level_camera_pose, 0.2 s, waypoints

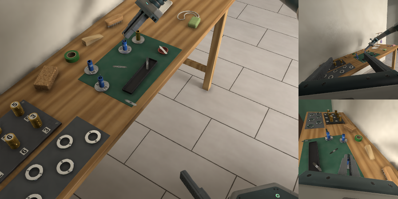R -106 724 975, -68 62 -39, -50 0 87, 8. L 1 483 182, -50 7 86, 87 3 50, 128. Camera 805, -1 77 64, 100 1 0
R473681494432562461450500587008 L500621295450507586587503550128

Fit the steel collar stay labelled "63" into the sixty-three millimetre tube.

R474684494432562461450500587007
